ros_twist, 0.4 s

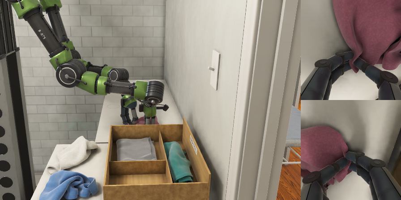R 578 -206 18, -2 13 -99, 17 -98 -13, 0, tips 0 -14 143, 12 -1 145, -12 0 145. L 493 -129 18, 2 -2 -100, 62 -78 3, 0, tips 0 13 143, 12 -2 146, -12 -2 146. Base. Camera 494 -1484 602, 7 94 -32, 100 -7 1

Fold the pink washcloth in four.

right_twist: {linear: {x: -0.001, y: -0.004, z: 0.061}, angular: {x: -0.06, y: -0.01, z: -0.09}}
right_gripper: {position: 0.000}
right_thumb: {thumb_x: 0.000, thumb_y: 0.000, thumb_z: 0.000}
right_index: {index_x: 0.000, index_y: 0.000, index_z: 0.000}
right_middle: {middle_x: 0.000, middle_y: 0.000, middle_z: 0.000}
left_twist: {linear: {x: -0.006, y: 0.009, z: 0.057}, angular: {x: 0.00, y: -0.01, z: -0.05}}
left_gripper: {position: 0.000}
left_thumb: {thumb_x: 0.000, thumb_y: 0.000, thumb_z: 0.000}
left_index: {index_x: 0.000, index_y: 0.000, index_z: 0.000}
left_middle: {middle_x: 0.000, middle_y: 0.000, middle_z: 0.000}
cmd_vel: {linear: {x: 0.000, y: 0.000}, angular: {z: 0.000}}
